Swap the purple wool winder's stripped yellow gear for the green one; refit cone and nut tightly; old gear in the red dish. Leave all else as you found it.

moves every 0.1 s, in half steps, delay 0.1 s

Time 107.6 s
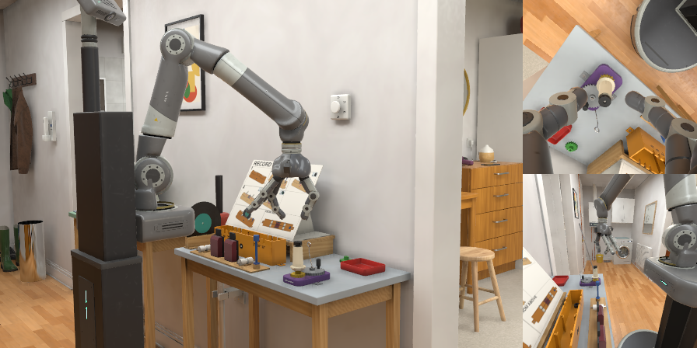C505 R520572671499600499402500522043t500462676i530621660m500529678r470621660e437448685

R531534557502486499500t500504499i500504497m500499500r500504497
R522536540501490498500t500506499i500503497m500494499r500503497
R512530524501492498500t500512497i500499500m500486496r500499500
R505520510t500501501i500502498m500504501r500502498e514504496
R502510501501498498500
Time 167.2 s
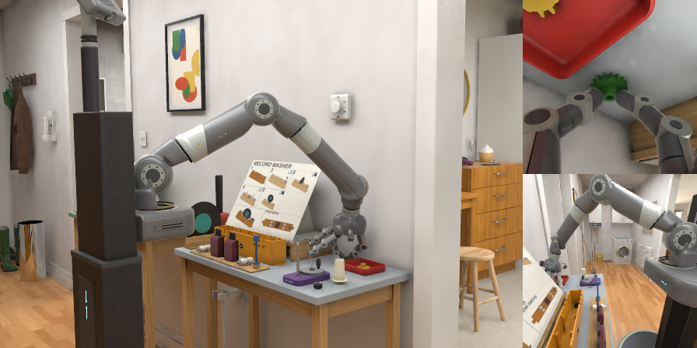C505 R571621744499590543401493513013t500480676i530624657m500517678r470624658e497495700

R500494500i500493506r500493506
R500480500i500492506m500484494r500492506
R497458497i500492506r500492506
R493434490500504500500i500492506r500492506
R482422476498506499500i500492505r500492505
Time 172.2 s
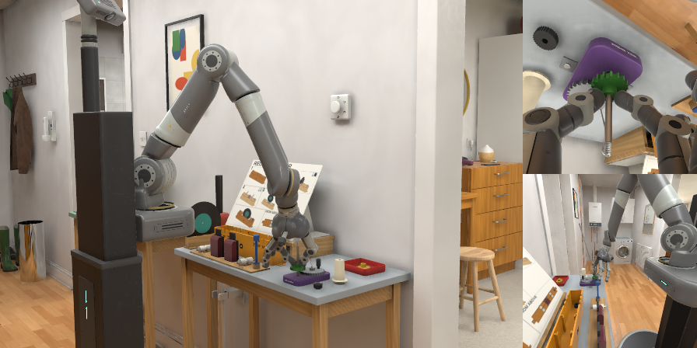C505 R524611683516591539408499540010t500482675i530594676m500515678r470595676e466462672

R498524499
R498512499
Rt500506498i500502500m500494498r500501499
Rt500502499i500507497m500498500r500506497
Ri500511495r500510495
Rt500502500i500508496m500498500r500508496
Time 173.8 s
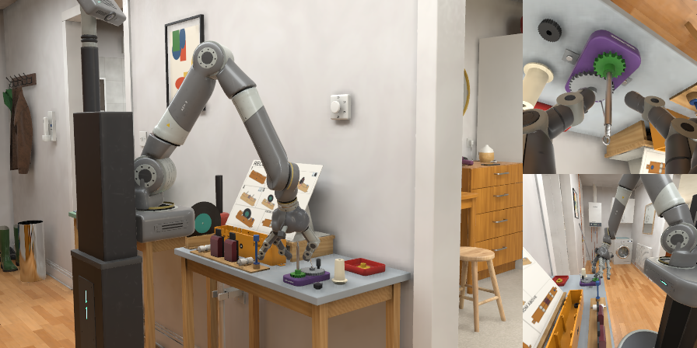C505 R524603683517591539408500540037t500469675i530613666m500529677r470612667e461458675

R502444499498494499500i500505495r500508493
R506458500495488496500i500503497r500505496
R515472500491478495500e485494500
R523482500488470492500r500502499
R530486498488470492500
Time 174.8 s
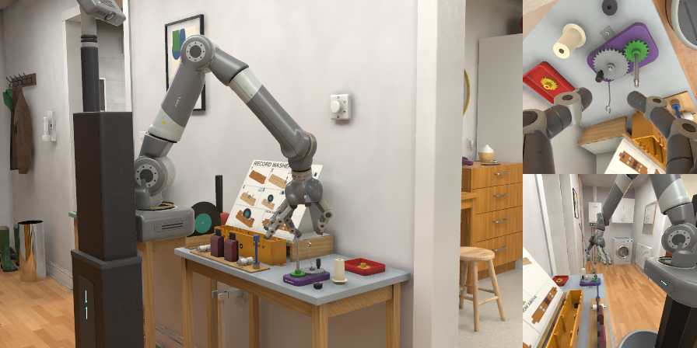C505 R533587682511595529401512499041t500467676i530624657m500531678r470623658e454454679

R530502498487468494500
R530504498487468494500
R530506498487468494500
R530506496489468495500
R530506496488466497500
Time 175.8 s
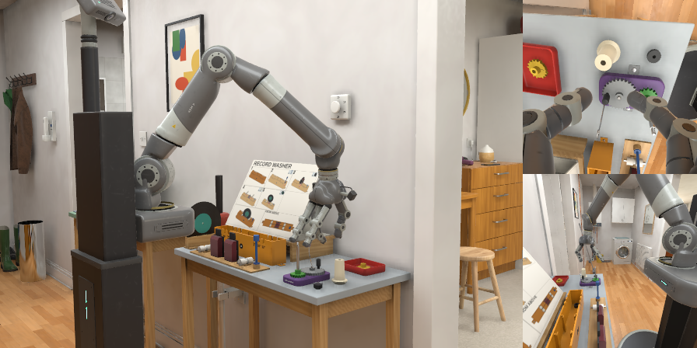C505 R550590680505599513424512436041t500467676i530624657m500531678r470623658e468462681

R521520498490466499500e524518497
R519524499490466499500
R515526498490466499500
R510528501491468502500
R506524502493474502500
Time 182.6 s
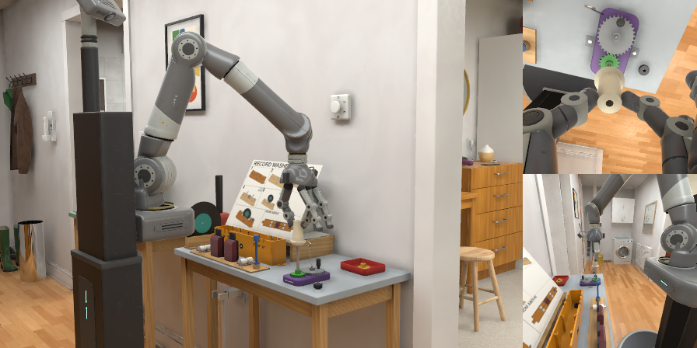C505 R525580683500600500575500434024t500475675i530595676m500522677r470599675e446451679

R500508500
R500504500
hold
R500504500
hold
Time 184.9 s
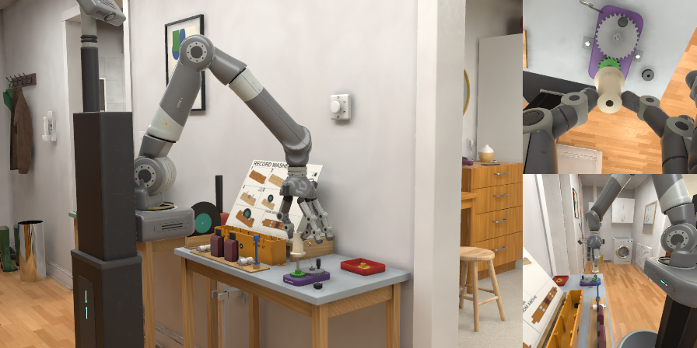C505 R525590684500600499575499434024t500475675i530595676m500522677r470599675e451453679

R500542500
R500534500
R499524502
R500512500
R500502500
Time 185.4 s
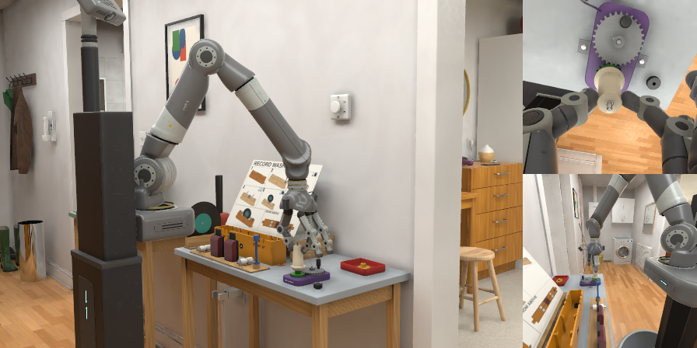C505 R524600684501600500575499434024t500475675i530595676m500522677r470599675e459456677

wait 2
Rt500505499m500493498
R500498500t500499500m500499500
R500496500t500498500m500501500
R500494500t500497500m500502500
R500484500t500497500m500504500
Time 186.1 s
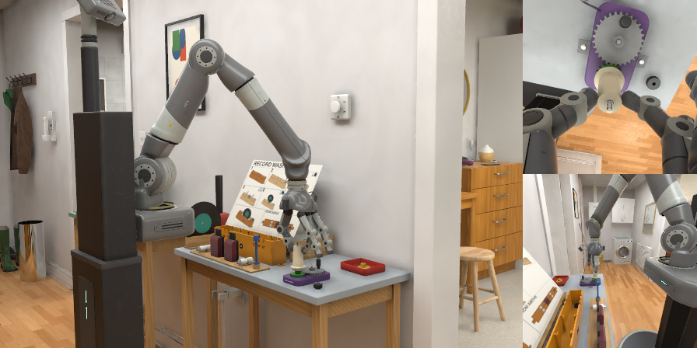C505 R524600683501600500575499434027t500473676i530595676m500524678r470599675e458456677

R500472500t500497500
R501456496500496500500i500511494m500504500r500510494
R507446492499488502500t500498500i500517491r500515491
R519458477499478502500t500498500i500520488m500502500r500516490
R533482460500472500500i500516489r500514490
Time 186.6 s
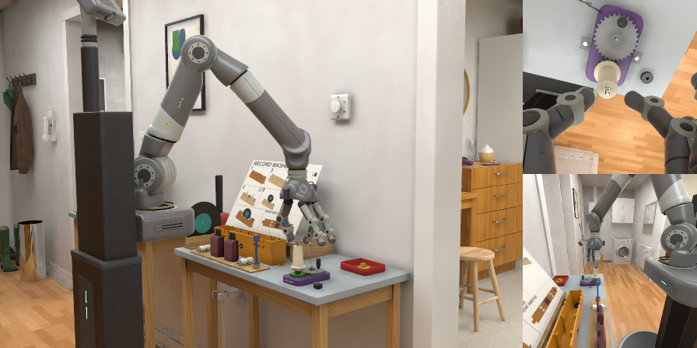C505 R525590683501600499578499438035t500470676i530603672m500528678r470607671e452453678

R537508452501468502500i500513490m500501500r500510492
R534526454499466502500i500510492r500507494
R530540461500466500500r500505495
R526548468500468500500
R520554475500468500500
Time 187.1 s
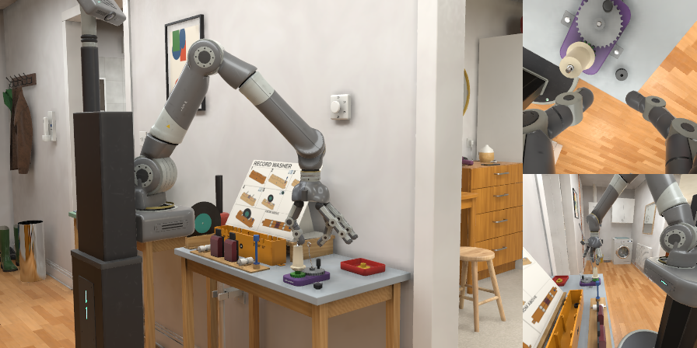C505 R534593671500600500594500465038t500468676i530623658m500530678r470622659e460458671

R516558482499468498500r500502499
R510560486499468498500e536532471
R507558492500468500500
R504550495500474500500
R502538499501480498500
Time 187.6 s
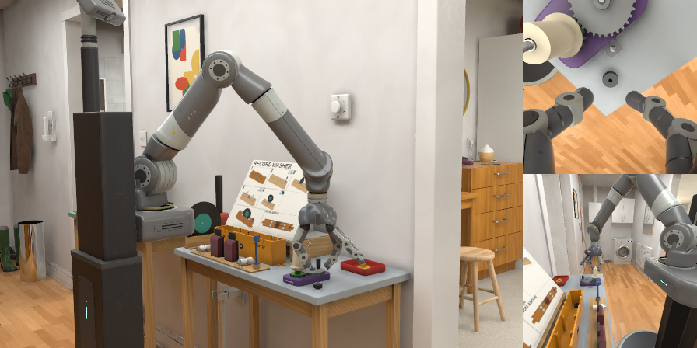C505 R538609666499600500600501496038t500468676i530624658m500530678r470625657e472467663

R500524500501488498500
R498514499500494500500
hold
hold
hold
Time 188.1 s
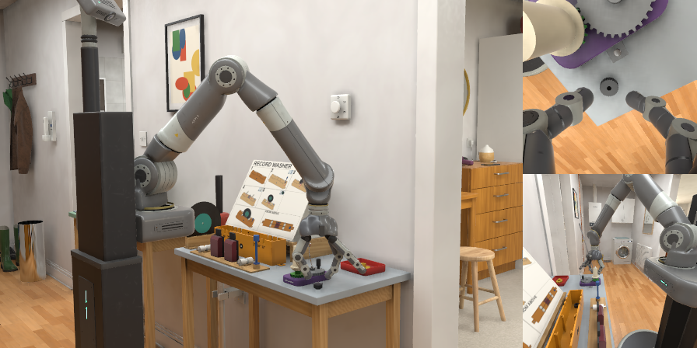C505 R538616666500600500600500507038t500468676i530624658m500530678r470625657e475471661

hold
R500508500
R500518500
R500524500
R498524501
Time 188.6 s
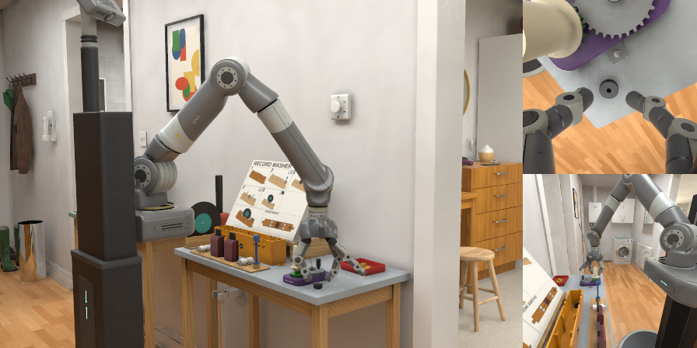C505 R538618666500600500600500507038t500468676i530624658m500530678r470625657e476472661

R499520502
R499516502
R500510500
hold
hold
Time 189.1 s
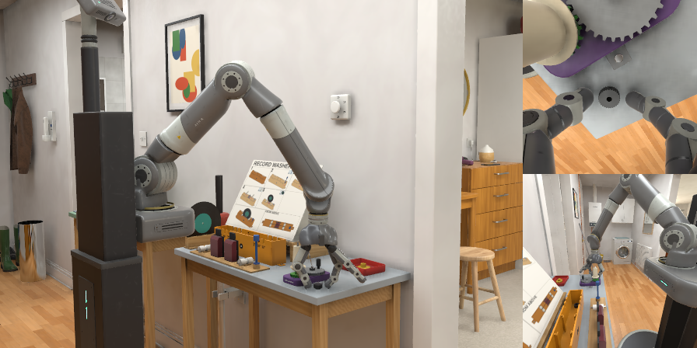C505 R538622666500600500600500507038t500468676i530624658m500529678r470625657e479474661

Rt500504500m500496500
Rt500505500m500495500
hold
Rt500505500m500495500
Rt500505500m500495500
Rm500495500
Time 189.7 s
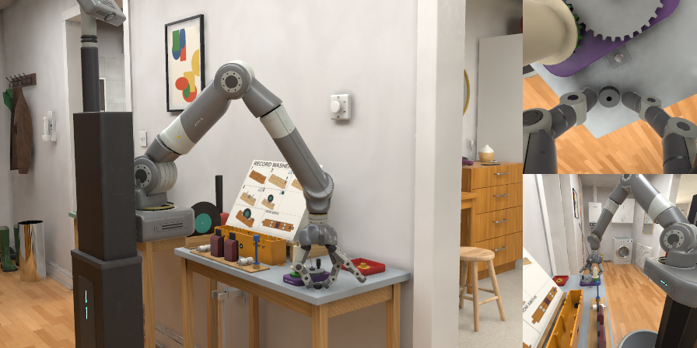C505 R538622666500600500600500507026t500474676i530624658m500524678r470625657e479474661

Rt500505500m500495500
Rt500501500m500499500
Rt500502499i500499501m500496498r500499501
Rt500504498i500494505m500492497r500495505
R500498500498500499500i500493506m500493497r500493506
R500490500t500505499i500492506m500493498r500492507
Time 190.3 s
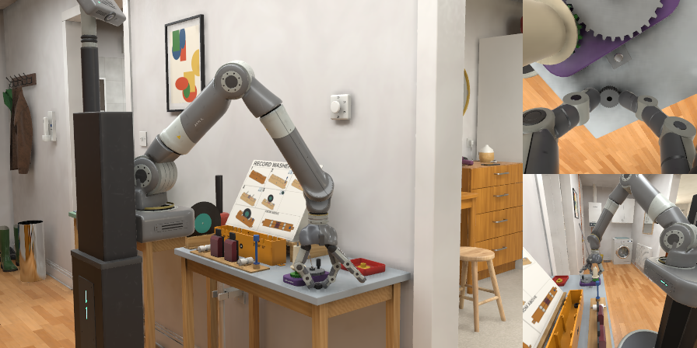C505 R538622666500600500600500507020t500477676i530623659m500520678r470624658e479474661

R500482500500498500500i500492506r500492506
R498476499500492500500i500492506r500492506
R498468499500486500500i500492505
R499458504500476500500i500492505r500494504
R497452503500468500500
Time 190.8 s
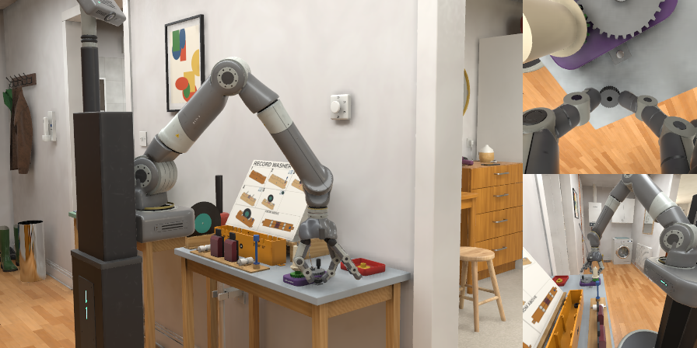C505 R538617666500600500599500513019t500477676i530611668m500520678r470612667e476471661

R497450503500466500500i500494503r500496502
R494450507500466500500i500495503r500497502
R493450510499464502500i500495502r500496502
R492450512499464502500
R489454516500464500500
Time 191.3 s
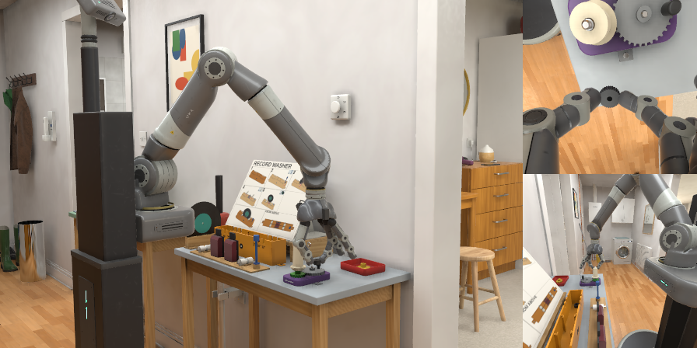C505 R537603668501600500590500544019t500477676i530602673m500520678r470606671e466464661

R484456518500466500500r500497501
R481458522499466502500
R480460525499464502500r500497501
R477466529499464502500e470482504
R474472532502466501500
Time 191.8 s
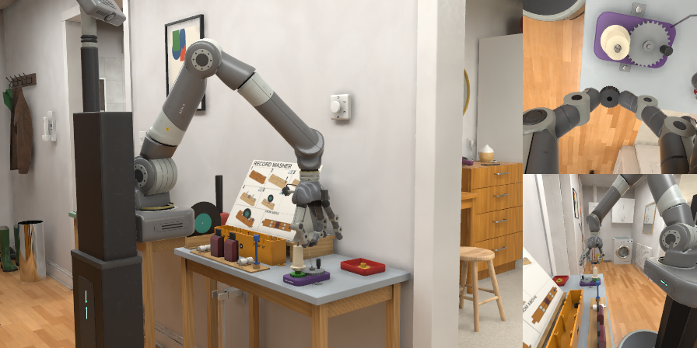C505 R532591673501600499569500573019t500477676i530600673m500520678r470601673e457458664

R473482536502466501500
R472490538499466502500
R476500531499472502500
R484510518500482500500
R493514508500492500500
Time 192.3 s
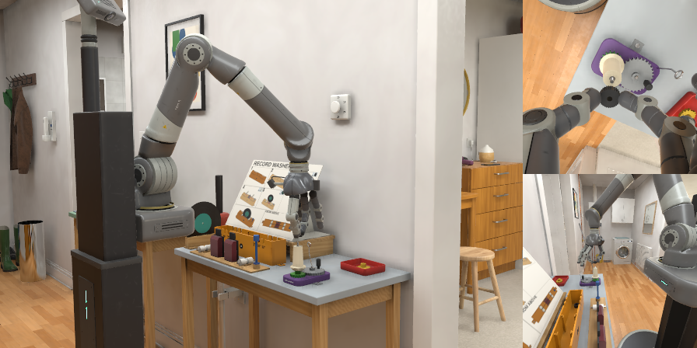C505 R525586683501600500542500591019t500477676i530600673m500520678r470600673e450454666

R499514504
hold
R501502498502500501500
hold
hold
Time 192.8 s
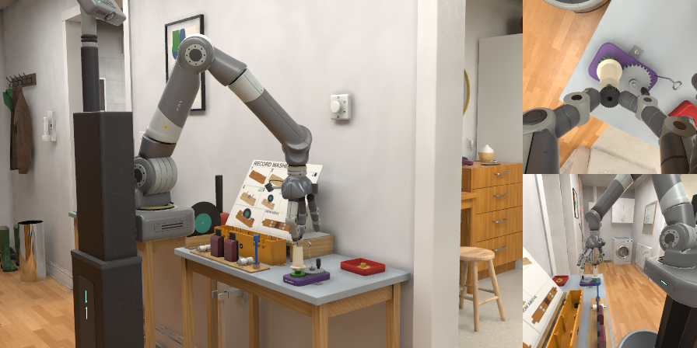C505 R524589684501600500539500592019t500477676i530600673m500520678r470600673e452455666

R500504500
R500506500
R498506499
R498506499
R500508500
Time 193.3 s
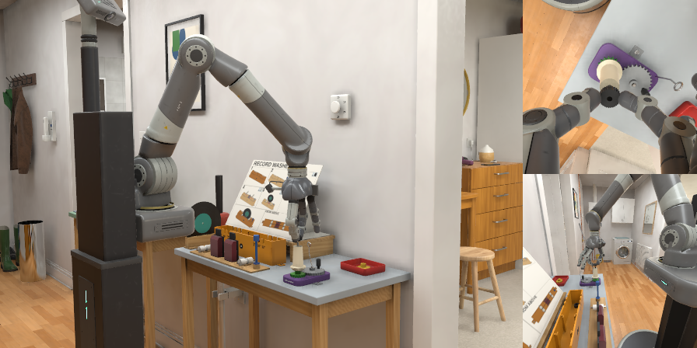C505 R524590684500600500539500592019t500477676i530600673m500520678r470600673e452455665

R500510500
hold
R500500500
hold
hold
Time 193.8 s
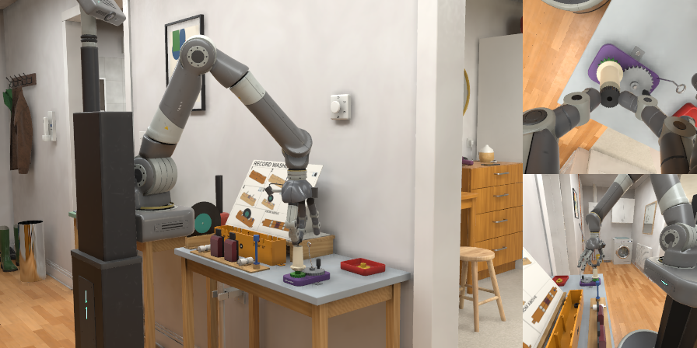C505 R524592684500600500539500592019t500477676i530600673m500520678r470600673e453456665

R500502500498500501500
R500506500
R502508501499500504500
R502506501499502504500
R500502500499516502500
R500500500500534500500
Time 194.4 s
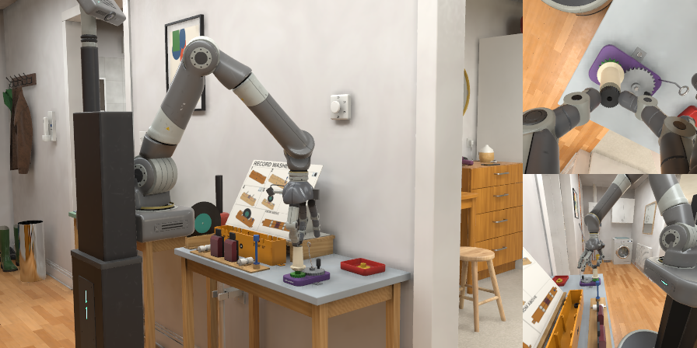C505 R524593684498600499539502592019t500477676i530600673m500520678r470600673e456457665

R500502500499562498500
R500502500499588498500
R500500500499598498500
R500500500498598499500
R500502500500600500500e500498515
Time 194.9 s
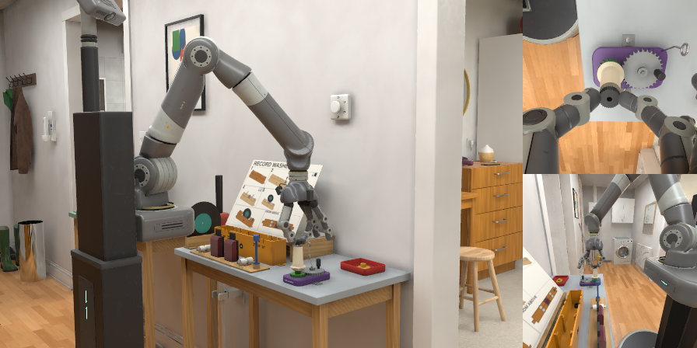C505 R524593683499600499587502549019t500477676i530600673m500520678r470600673e455456670

R500502500501600498500
R500502500499598498500
R500502500498598499500
R500500500498600499500
R500500500499600498500
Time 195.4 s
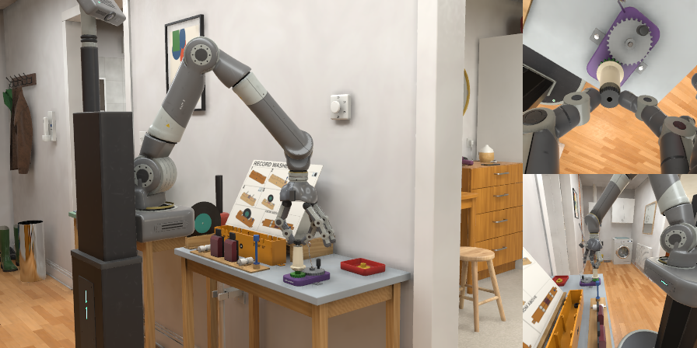C505 R524593683499600499590501456019t500477676i530600673m500520678r470600673e455455675

R500502500499598498500e499498512
R500502500501598498500
R500502500501600498500
R500502500498600499500
R500502500498598499500
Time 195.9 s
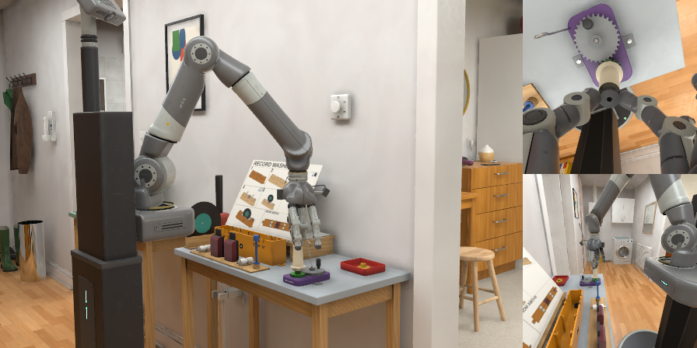C505 R524593683500600500514500401019t500477676i530600673m500520678r470600673e455454680

R500502500501598498500
R500500500501600498500
R499502502500600500500e500500513
R499502502500598500500
R500502500500598500500
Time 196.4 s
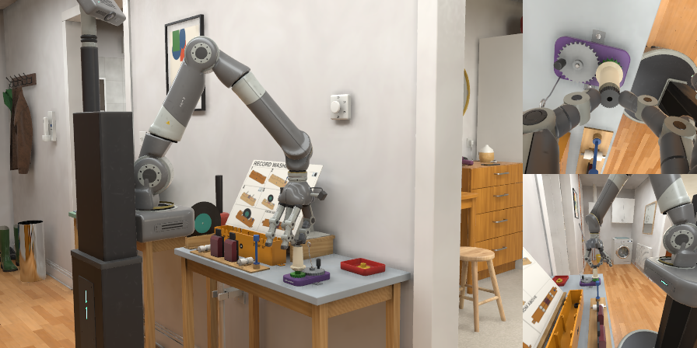C505 R524593683500600500426500433019t500477676i530600673m500520678r470600673e454454685

R500502500498600499500
R499502502498594499500
R499502502500556500500
R500502500500518500500
hold
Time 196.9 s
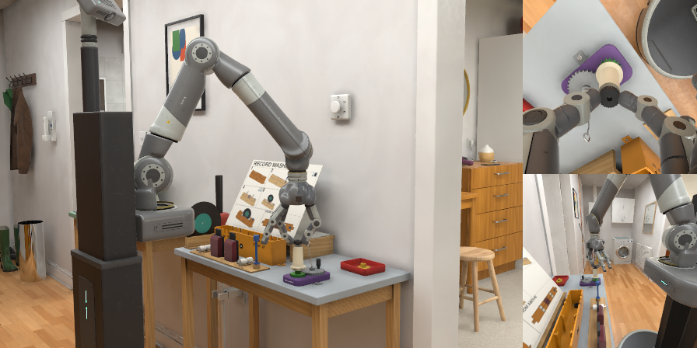C505 R524593684500600500400500509019t500477676i530600673m500520678r470600673e454454690

hold
R500502500500494500500t500504499m500495499
R500502500500488500500t500501500m500498500
R500502500500470500500t500499500m500501500
R500502500500448500500t500498500m500502500
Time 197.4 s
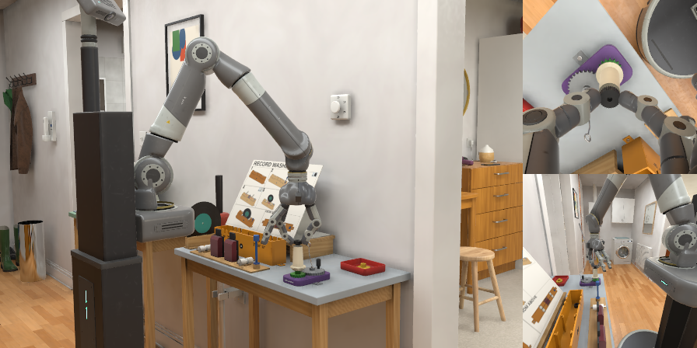C505 R524593683500600499400500507020t500477676i530600673m500520678r470600673e454454690

R500502500500424500500t500496500m500503500e500498479
R500500500500404500500
R501498498500398500500
R500500500500398500500i500511494m500501500r500511494
R500500500500400500500i500515491m500501500r500518489
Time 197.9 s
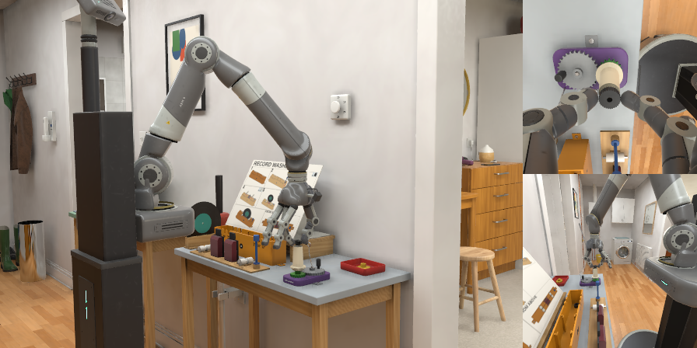C505 R524593683500600499423500436027t500473676i530600673m500524678r470600673e454454685

R500500500500400500500i500515490r500519488
R500500500500398500500i500513491r500513490
R500500500499398502500i500509493r500508493e501502475
R500500500499400502500i500507495r500505496
R501500498500400500500i500505496
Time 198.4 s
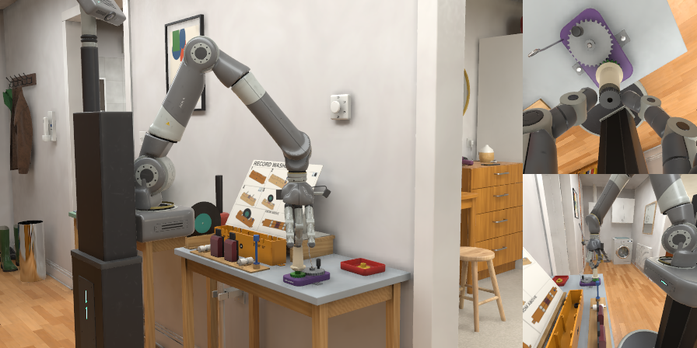C505 R524594684500600499512499401028t500473676i530620661m500524678r470621660e454454680

R499500502500400500500
R499502502499398502500
R500502500499398502500
R502500501500400500500e502502473
R500500500500400500500r500500499
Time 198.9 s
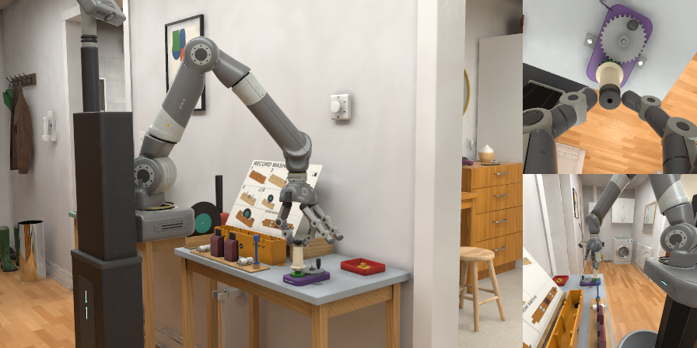C505 R524594684500600499589499455028t500473676i530624657m500524678r470624657e455455676

R500500500500398500500
R499500502499398502500r500501499
R498500499499398502500
R500500500500396500500r500503497
R500500500500394500500r500504496e503508470
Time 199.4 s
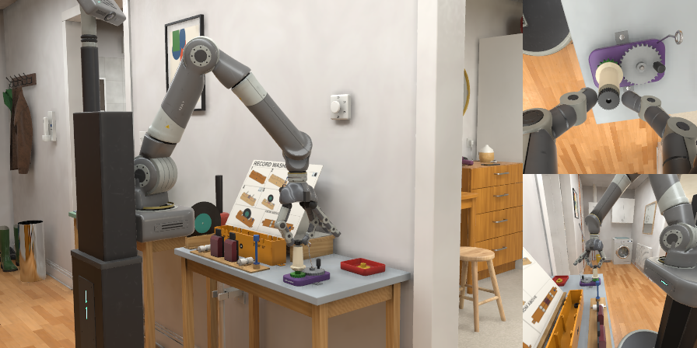C505 R524594684500600499586500551028t500473676i530624657m500524678r470622660e455456669

R500500500499392502500
R501502498499394502500r500503497
R500502500500394500500
R498500499500394500500
R498500499500394500500r500503497
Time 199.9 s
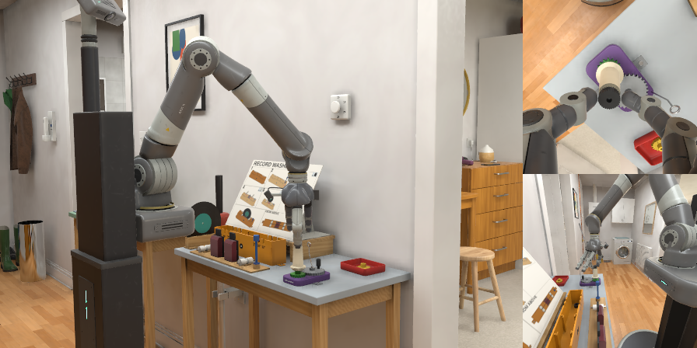C505 R525594684500600500499500600028t500473676i530624657m500524678r470620661e455458661

R500500500500394500500e502514463
R500500500500408500500r500503497
R500500500500450500500r500503497
Rr500503497
R499500502500500500500r500506494
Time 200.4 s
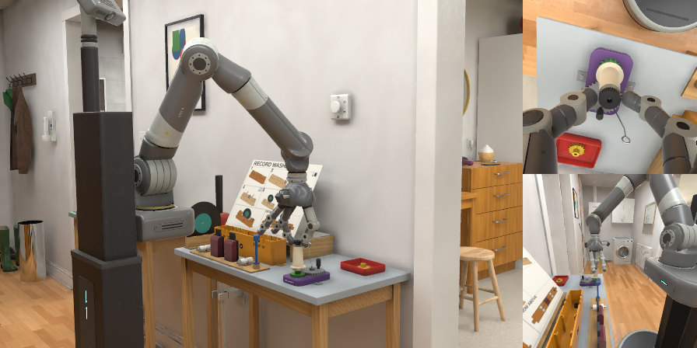C505 R524594684500600500424500565028t500473676i530624657m500524678r470618663e455460653

R500500500
hold
Rt500506500m500494500
hold
R500500500500502500500
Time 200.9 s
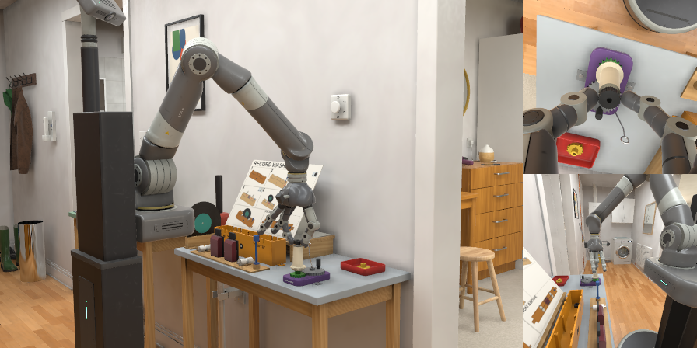C505 R524594684500600500424500565024t500475676i530624657m500522678r470619662e456460653

R500500500500504500500t500501499m500498499
R500500500500512500500t500505498i500498502m500492497r500505496
R500500500500532500500t500509497i500493506m500486495r500501499
R500500500500556500500t500511496m500483493r500496503
R500500500500582500500i500492506r500492506
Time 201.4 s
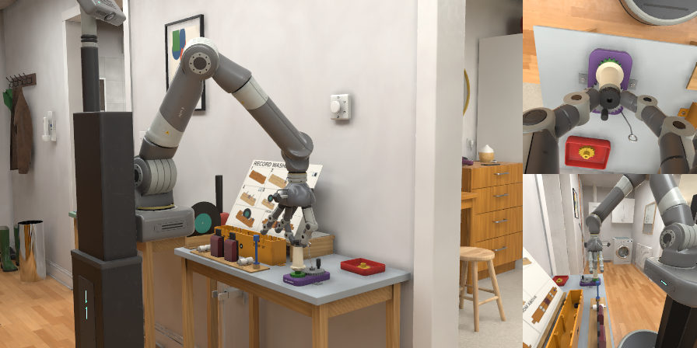C505 R524594684500600500438500578019t500477676i530621660m500520678r470619662e456460655

R500500500500600500500t500511496i500492506m500483494r500493505
R500500500500606500500i500492506r500497502e500492527
R500498500500608500500i500492505m500484494r500499500
R500500500500608500500i500492505
R500500500500606500500i500492505
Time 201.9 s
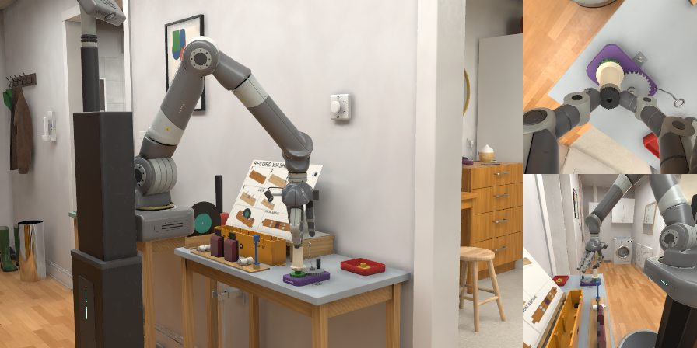C505 R525594684500600500531500595019t500477676i530609669m500519678r470605672e456457663

R500498500500606500500i500492505r500504497
R500500500500606500500
R500500500500606500500e498496520
R500500500501606498500
R500500500501604498500
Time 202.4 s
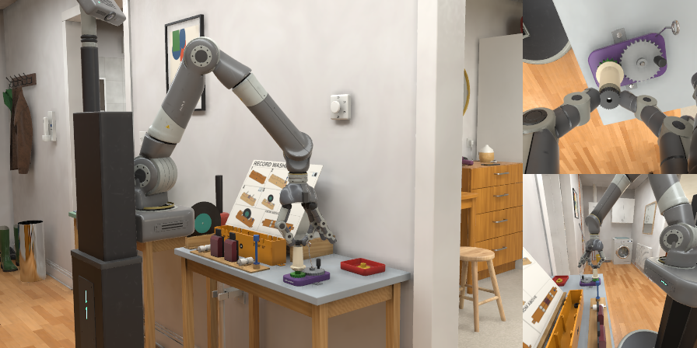C505 R525594683500600500598500522019t500477676i530600675m500519678r470602674e455456670

R499500502500602500500
R499500502500602500500
R500500500500600500500e500498515
R500500500500600500500
R500500500500602500500
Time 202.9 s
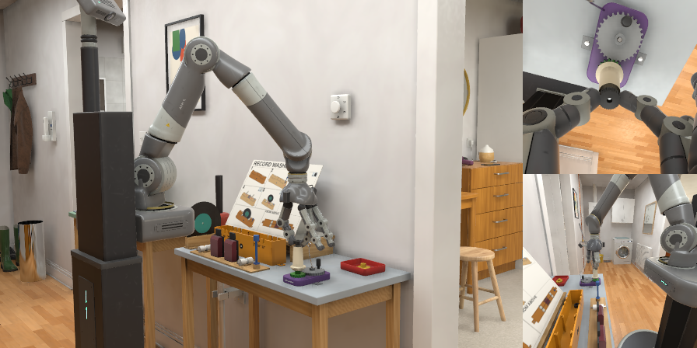C505 R524594683500600500571500430019t500477676i530600675m500519678r470602674e455455676

R501500502501602498500
R500500500501602498500
R500500500500602500500
R502500501500602500500e502500515
R502500501500600500500
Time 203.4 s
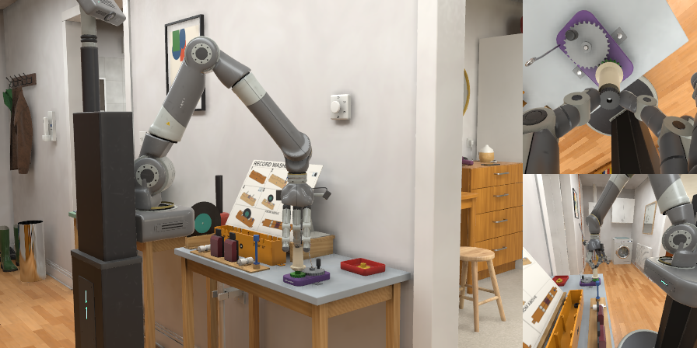C505 R524594683500600500480500402019t500478676i530600675m500520678r470602674e455455682

R500500500500600500500
R500500500500602500500
R500500500500602500500
R500500500500600500500e500502515
R500500500498602499500
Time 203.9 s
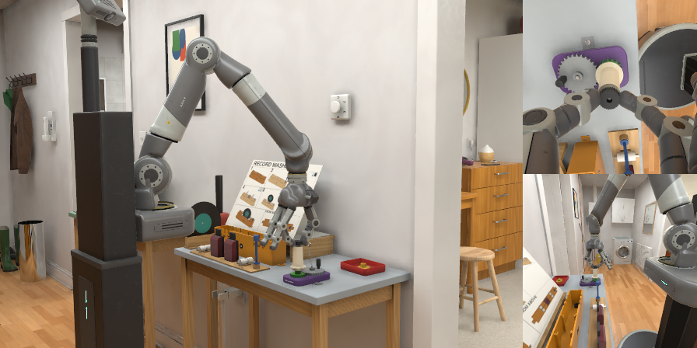C505 R524594684500600500407500463019t500477676i530600675m500519678r470602674e455455687

R500500500498582499500
R500500500500540500500
hold
hold
hold
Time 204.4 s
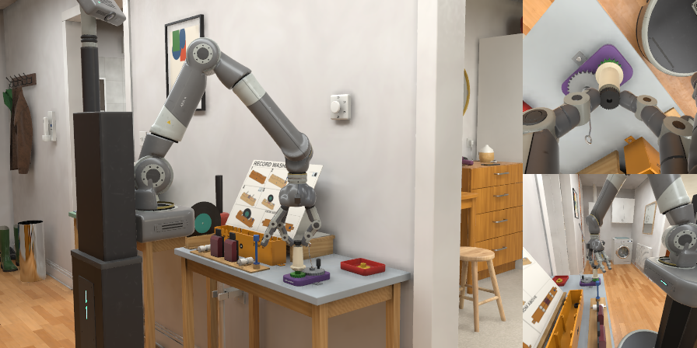C505 R524594684500600500401500510019t500477676i530600675m500519678r470602674e455455690

R500500500500496500500t500506498m500491497r500503498
R500500500500488500500t500501500m500499500r500501500
R500500500500470500500t500499500m500501500
R500500500500450500500t500497500m500502500
R500500500500426500500t500496500m500503500
